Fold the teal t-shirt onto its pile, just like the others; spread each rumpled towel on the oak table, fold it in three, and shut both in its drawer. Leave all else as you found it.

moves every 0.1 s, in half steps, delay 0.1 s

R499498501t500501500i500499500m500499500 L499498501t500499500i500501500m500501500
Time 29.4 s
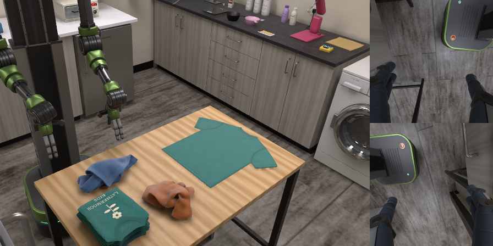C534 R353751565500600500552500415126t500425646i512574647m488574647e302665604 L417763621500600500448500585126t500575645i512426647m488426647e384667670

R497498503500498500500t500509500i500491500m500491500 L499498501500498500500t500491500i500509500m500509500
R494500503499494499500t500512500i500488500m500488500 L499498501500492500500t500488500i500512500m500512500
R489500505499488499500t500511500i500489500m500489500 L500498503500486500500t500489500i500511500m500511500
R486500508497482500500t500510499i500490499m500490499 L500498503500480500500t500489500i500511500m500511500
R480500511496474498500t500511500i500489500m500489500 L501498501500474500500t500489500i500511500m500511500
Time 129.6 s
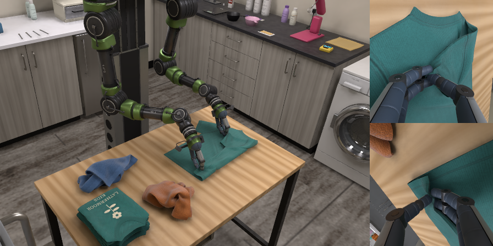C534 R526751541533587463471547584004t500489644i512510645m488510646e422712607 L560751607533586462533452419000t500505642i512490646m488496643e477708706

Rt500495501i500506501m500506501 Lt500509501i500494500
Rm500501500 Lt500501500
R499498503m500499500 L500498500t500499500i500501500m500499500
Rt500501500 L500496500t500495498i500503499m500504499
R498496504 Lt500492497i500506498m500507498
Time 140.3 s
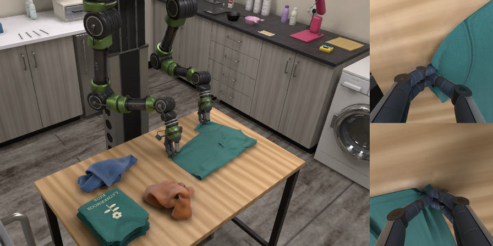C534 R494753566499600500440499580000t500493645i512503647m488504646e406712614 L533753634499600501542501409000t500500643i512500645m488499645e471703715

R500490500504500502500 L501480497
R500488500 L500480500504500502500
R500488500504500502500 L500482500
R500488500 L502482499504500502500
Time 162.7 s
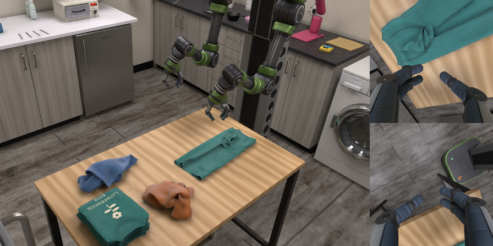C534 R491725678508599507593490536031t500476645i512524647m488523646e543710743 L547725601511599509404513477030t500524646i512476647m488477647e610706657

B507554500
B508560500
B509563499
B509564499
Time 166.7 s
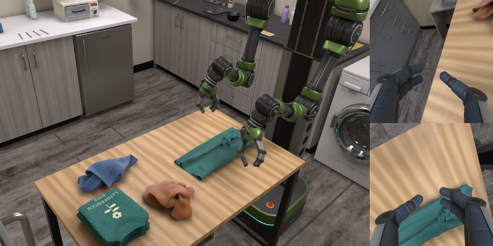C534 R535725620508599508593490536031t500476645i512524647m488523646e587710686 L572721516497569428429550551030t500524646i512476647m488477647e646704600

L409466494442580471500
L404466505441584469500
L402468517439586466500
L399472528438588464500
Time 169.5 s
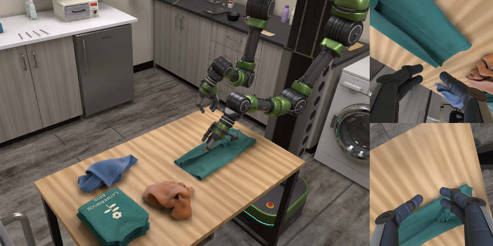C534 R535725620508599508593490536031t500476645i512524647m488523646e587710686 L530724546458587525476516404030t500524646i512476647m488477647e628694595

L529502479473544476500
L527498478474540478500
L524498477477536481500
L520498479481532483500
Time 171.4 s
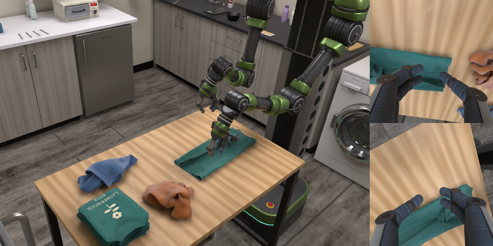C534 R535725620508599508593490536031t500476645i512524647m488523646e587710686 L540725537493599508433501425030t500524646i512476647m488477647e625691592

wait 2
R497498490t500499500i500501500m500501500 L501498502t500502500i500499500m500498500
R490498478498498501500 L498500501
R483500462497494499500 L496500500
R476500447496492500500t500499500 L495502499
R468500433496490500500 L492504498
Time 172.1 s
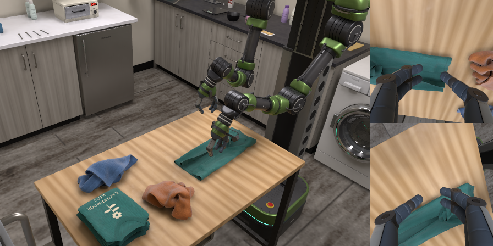C534 R534725617508599507592490537032t500475645i512524647m488524646e586709684 L539725537492599507433501425033t500526646i512476647m488475647e625691592

R463502424494490501500 L492506498
R461504416494488501500 L489506497
R460506414493488500500 L489508497
R461506416493488500500 L489510497
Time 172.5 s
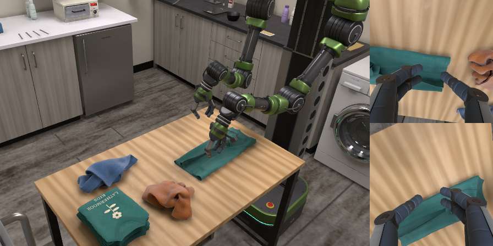C534 R528725606508600505590491542033t500474645i512524647m488524647e581707676 L538726536493599508433501425034t500526646i512476647m488475647e624690592

R462506418491486501500 L489510497
R464508421492486502500 L489512497
R465510423492486502500 L490512499
R467510427492488502500 L490514499
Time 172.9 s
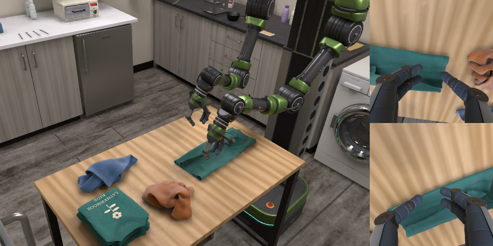C534 R522727592508600502587492549033t500474645i512524647m488524647e575702668 L536728535493599508433501425034t500526646i512476647m488475647e623688591

R469512430491488501500 L490514499
R471512434491488501500 L490516499
R471514438493486500500 L490516499
R473514441494486501500 L490516499
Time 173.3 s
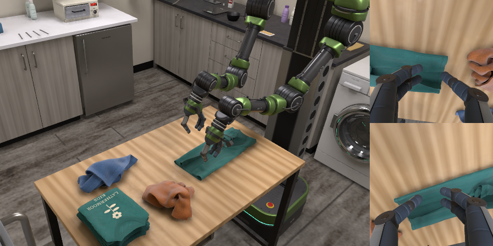C534 R516729581507600499583494555033t500474645i512524647m488524647e571698661 L534730535493599508433501425034t500526646i512475647m488475647e622687591

R475516445494486501500 L492516498
R479516447491488501500 L492516498
R481516451491488501500 L493518500
R484516456491488501500 L493518500
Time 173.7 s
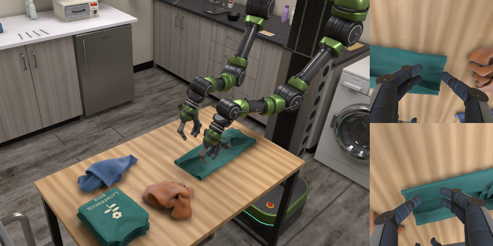C534 R512732571507600497579496562033t500474645i512524647m488524647e567693656 L532733534493599508433501425034t500526646i512475647m488475647e620686590

R486518460494488501500 L493520500
R485518462494490501500 L493520500
R489520465 L493522500
R488524468 L495524499
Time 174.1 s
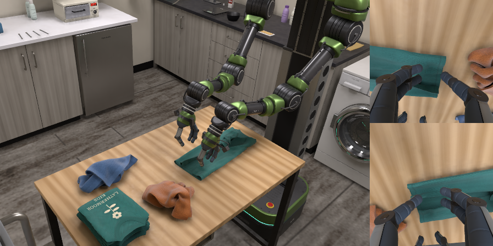C534 R509735564508599494575499567033t500474645i512524647m488524647e565690652 L531737534493599508433501425034t500526646i512475647m488475647e619685590

R491528468 L495524499
R491532473 L495526499
R492532474 L496528500
R494534478 L496528500
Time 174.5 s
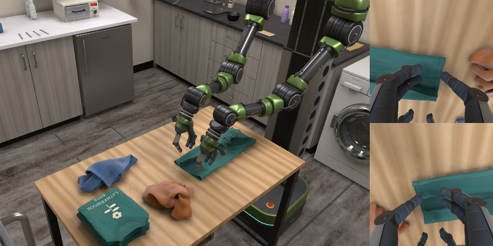C534 R507739559508599493574499568033t500474645i512524647m488524647e563686648 L529741534493599508433501425034t500526646i512475647m488475647e618684589

R496532481 L496526500
R498530485 L497524499
R498526489 L498520501
R500522493 L500516500
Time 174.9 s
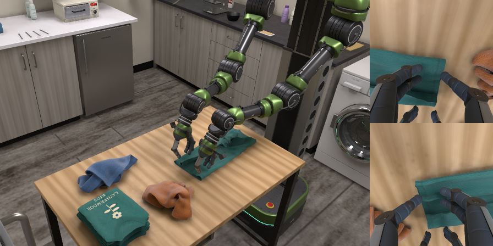C534 R506745555508599493574499568033t500474645i512524647m488524647e561682645 L528745533493599508433501425034t500526646i512475647m488475647e617683589

R501516497 L501512502
R502510499 L501508502
hold
hold
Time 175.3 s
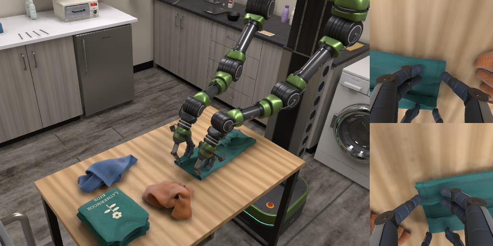C534 R506748554508599493574499568033t500474645i512524647m488524647e560680643 L528748533493599508433501425034t500526646i512475647m488475647e617682588

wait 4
R502496503
R503496505
hold
hold
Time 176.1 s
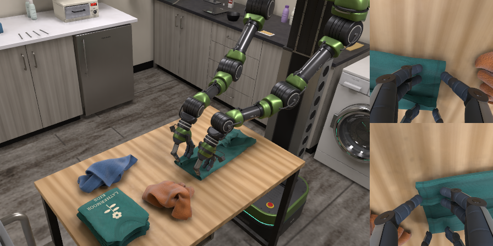C534 R506748554508599492574500568033t500474645i512524647m488524647e560680643 L528748533492599508433501425034t500526646i512475647m488475647e617682588

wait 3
R502502503 L501502502
R503510505 L503510501
R503520505 L503518501
R504524507 L504522502
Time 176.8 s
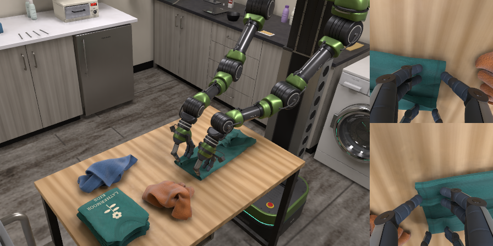C534 R506749554508599492574500568033t500474645i512524647m488524647e561680643 L528749533493599508433501425034t500526646i512475647m488475647e616682588

R505522504 L501522502
R505516504 L502518503
R504514502 L501512502
R504512502 L502510503
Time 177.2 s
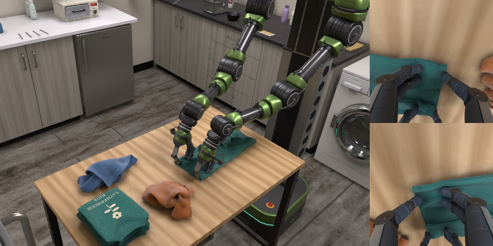C534 R507753555508599492574499567033t500474645i512524647m488524646e560680643 L528753533493599508433501425034t500526646i512476646m488475647e616681588

hold
hold
L503506501i500499501
R502508503 Lt500499500
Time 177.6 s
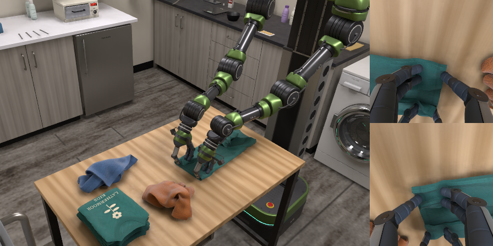C534 R507753555507599492574500567033t500474645i512524646m488524646e560679643 L528753533493599507433501425033t500526646i512476646m488475647e615680588

Ri500501501 Li500499502
R502506503m500501500 L503508501
Ri500501501 Li500499502
Rt500500501
Rm500501501
Lt500501500
Ri500501501
hold
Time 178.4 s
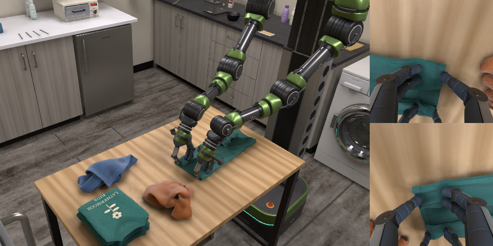C534 R507753554507599492574500567033t500475646i512525647m488525647e560679643 L528753533493599508433501425033t500526646i512475647m488475647e615680587

Ri500501501
Li500499501
Rt500506500i500496501m500494500 Lt500495500i500504501m500505500
R505508504i500495500 L505508504i500505500
R507508508i500495500m500494500 L506508506t500495500m500505500
R508508507t500506499i500494499m500493499 L507508508t500495500i500499500m500506500
R508506509t500506500i500494500m500493500 L508508507t500495500i500499500m500506500
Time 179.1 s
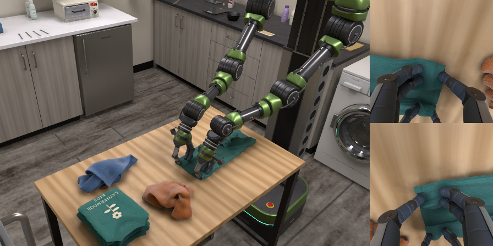C534 R507753555507599492574500567025t500479646i512522647m488521647e560679643 L528753533493599508434501425026t500522646i512477646m488479647e615680588

R508506509 L508506507t500495500m500506500
R508508509t500505500i500496500m500494499 L509506508t500495500m500506500
R509508508t500506500i500495500m500493499 L509506508t500495500m500506500
R509508508t500506500i500495500m500493499 L509506508t500495500m500506500
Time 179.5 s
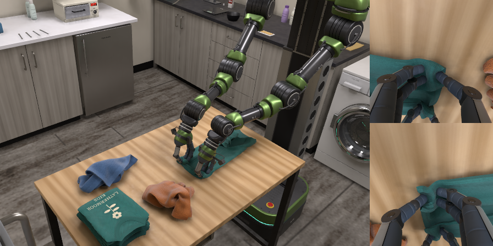C534 R508753555507599492574500567015t500484646i512517647m488515647e561681644 L529753534493599508433501425017t500516646i512479645m488485647e617682589

R510506510t500506500i500495500 L508508509t500494500m500506500
Rt500501500i500495500m500494500 L508508509t500494500m500506500
R508508509t500500499i500495500m500494499 Lt500494499m500507499
Ri500495500m500493499 Lt500494499m500507499
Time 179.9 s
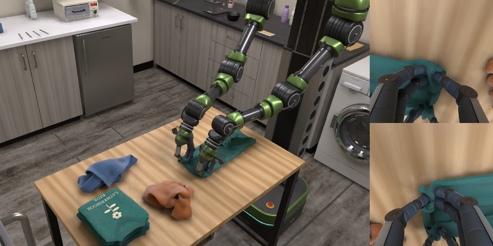C534 R508753556507599492574500567008t500487646i512513647m488511647e562683645 L529753535492599507433500425008t500511646i512482644m488491647e618683589

Ri500494500m500493499 Lt500494499m500507499
Rm500493499 Lt500498499i500496502m500503499
Rt500502499i500494499m500493499 Lt500485493i500506500m500513494
Rt500508497i500494498m500493497 L504510502t500474484i500515495m500522488
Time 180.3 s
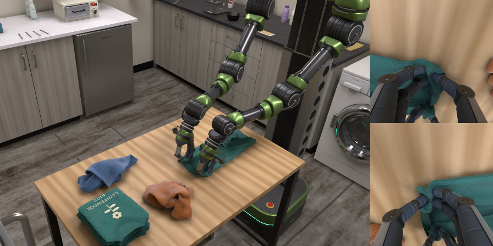C534 R509753557507599492574500567007t500484646i512509647m488507648e563683646 L529753535492599507433500425005t500509647i512482644m488492648e618684590

Rt500520491i500485493m500484492 Lt500468478i500521492m500528484
R501508502t500530483i500478488m500477486 Lt500470480
Rt500530482i500477487m500476485 Li500516494
Rt500528483 Lt500472481i500515494
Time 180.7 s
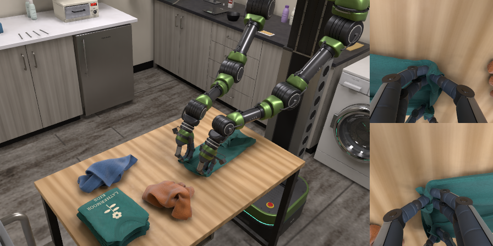C534 R509753557507599492574500567000t500489644i512505646m488504647e562683646 L530753535492599507433500425000t500505644i512488643m488492647e618684590

hold
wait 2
R505498504 L507502505498500501500
R508492509499500503500 L510494510
R513482515498500504500 L516484516495500503500
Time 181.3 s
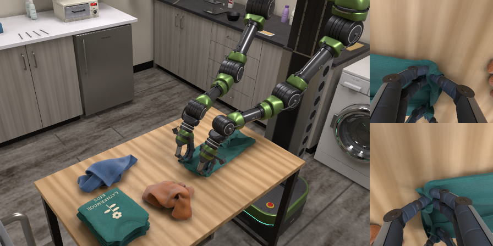C534 R509753557507599492574500567000t500490643i512504645m488504646e562683646 L530753535492599507433500425000t500505644i512488643m488492648e618684590

R519470521494500506500 L521472520493500504500
R524458526492500507500 L526460525492500507500
R529450530493500508500 L530450529492500509500
R531448530492500509500 L531448530492500509500
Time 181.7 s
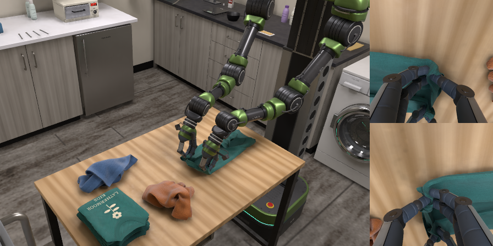C534 R512749559504599489574504567000t500490643i512504645m488503646e566690651 L532749538489599504434496425000t500505644i512489643m488492648e623690594

R533448534492500509500 L533448534491500508500
R534448536491500508500 L533448534491500508500
R535448537491500508500m500477486 L537448536491500508500
R538450538491500508500 L540448537492500509500
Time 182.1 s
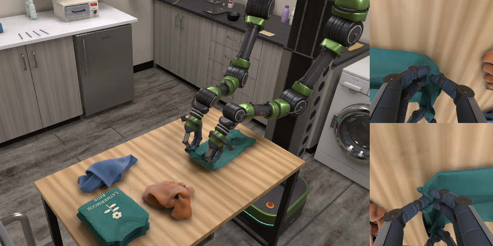C534 R517741564499599484573511567000t500490643i512504645m488503646e572697659 L537741543485599499434489426000t500505644i512489643m488492648e631697600

R540452542492500509500 L542450541492500509500
R543454542493500508500 L543452542493500508500
R544454544493500508500 L544456544492500507500
R545458546492500509500 L544460544491500508500
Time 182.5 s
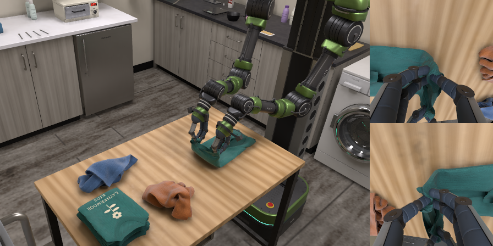C534 R523733570495598480573518566000t500490643i512504645m488503646e578702667 L544733549480598494435482426000t500505644i512489643m488492648e639703605

R546462548492500509500 L545464546491500508500
R546468548491500508500 L546468548492500509500
R546472548491500508500 L547472547492500509500
R546478548491500508500 L547478547492500509500
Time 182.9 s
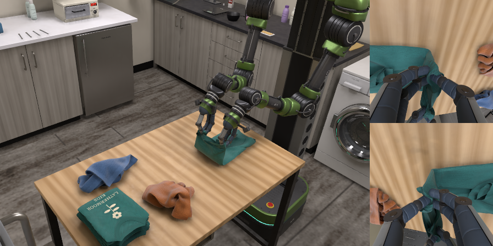C534 R529727577490596475572525565000t500490643i512504645m488503646e583707675 L550728556475596489436475428000t500505644i512489643m488492648e647707611

R547486547492500509500 L547486547492500509500
R546494545492500509500 L545494546491500508500
R545500546492500509500 L545500546491500508500
R544508544491500508500 L544508544491500508500
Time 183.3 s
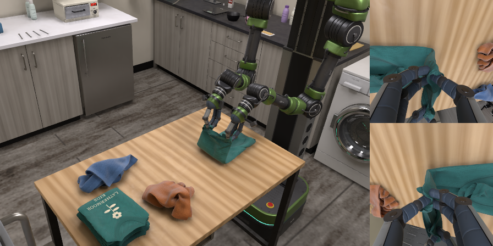C534 R537725584485594470570531564000t500490643i512504645m488503646e589710684 L557725563470594485437469429000t500505644i512489643m488492648e657710617

R544514544491500508500 L544514544492500509500
R543520542492500509500 L544522544492500509500
R543524542492500509500 L543526542492500509500
R541530543492500509500 L543530542492500509500
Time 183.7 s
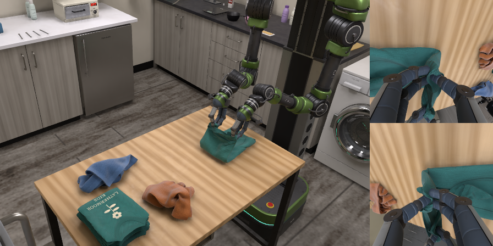C534 R543727591481592466569538562000t500490643i512504645m488503646e595712696 L564728570466592480439462431000t500505644i512489643m488492648e668712622

R541534543491500508500 L543534542492500509500
R541536543491500508500 L541536543491500508500
R543538542492500509500 L541538543491500508500
R543540542492500509500 L540538542491500508500
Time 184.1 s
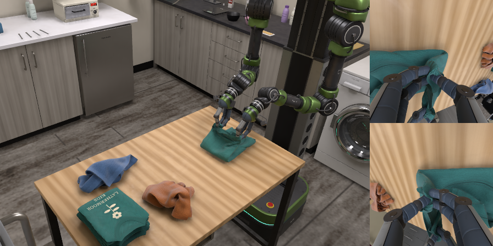C534 R549733598476589461567544560000t500490643i512504645m488503646e599712708 L570733576462589476441456433000t500505644i512489643m488492648e680712627

R542540541492500509500 L542540541492500509500
R540538542491500508500 L542538541492500509500
R539538540491498508500 L541538539492500509500
R538536538492498507500 L538536538493500508500
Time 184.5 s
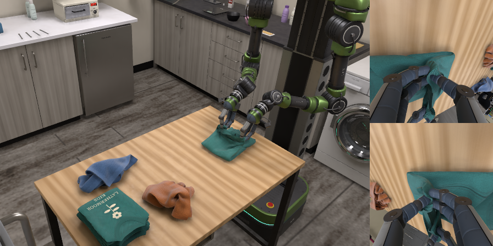C534 R556739604472586457565550558000t500490643i512504645m488503646e602711720 L576739583457586471443450435000t500505644i512489643m488492648e692711629

R534532536493500508500 L534534536492502507500
R531528530494500506500 L530530531494502506500
R527524526494500506500 L527524526494500506500
R521520520 L522520522496500505500
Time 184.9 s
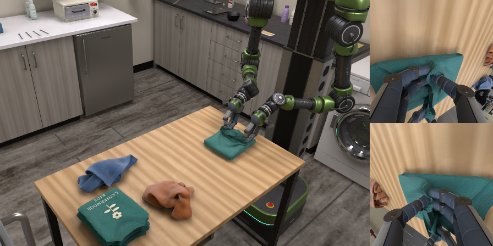C534 R561744609469583454563555556000t500490643i512504645m488503646e602709729 L582744588454583468445445437000t500505644i512490643m488492648e701709629

R516516516498500504500 L516514516
R510510510 L511510512
R507506508498500501500 L506504506498500501500
hold
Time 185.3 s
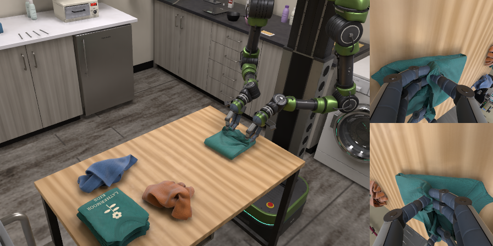C534 R563746611467582452562557555000t500490643i512504645m488503646e601708733 L584747590453582467446444438000t500505644i512490643m488492648e705708628

R501500502
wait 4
R500500500 L500502500
R500502500
hold
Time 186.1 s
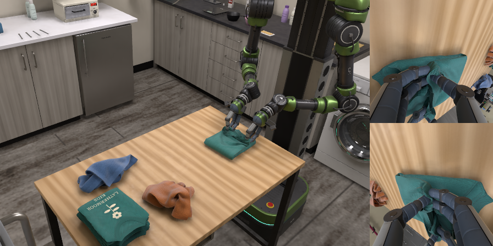C534 R563747611468581452562557555000t500490643i512504645m488503646e601708734 L584747590453581467446443438000t500505644i512490643m488492648e706707628

R500500500
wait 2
R505500504 L505500504
R508500509 L509500508
R512502514 L516500512
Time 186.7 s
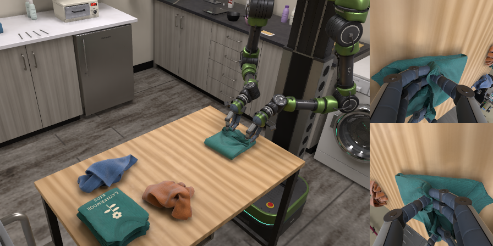C534 R563747611468581452562557555000t500490643i512504645m488503646e601708734 L584747590453581467446443438000t500505644i512490643m488492648e706707628

R514502517 L517500513
R515502519 L520500514
R515502519 L520502514
R515502519 L520502514
